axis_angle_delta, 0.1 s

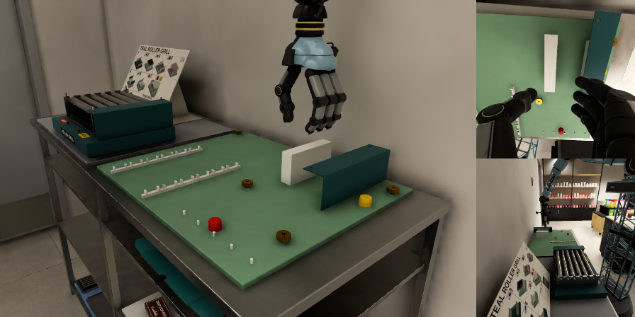R 552 -572 174, -1 0 -100, -35 -94 0, 68, tips 0 -48 176, 30 44 178, 0 44 178, -30 44 178. Base. Camera -227 -853 384, 81 47 -36, 50 -86 0

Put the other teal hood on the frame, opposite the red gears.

position: 0.1 -6.5 -0.7; rotation: -0.63 -0.78 -0.01 0.5; gripper: 6.9; thumb: 0.0 0.0 0.0; index: 0.0 0.0 0.0; middle: 0.0 0.0 0.0; ring: 0.0 0.0 0.0
